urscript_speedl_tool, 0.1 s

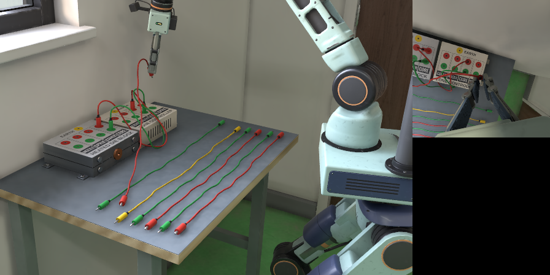R -151 444 1551, -15 98 12, -3 -13 99, 13. Base. Camera 640, 1 40 92, 100 -3 0

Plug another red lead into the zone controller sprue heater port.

speedl(in_tool([0.046, -0.001, 0.114, 0.19, 0.50, 0.46]), a=5)
rq_move(255)
set_base([0.000, 0.000, 0.00])
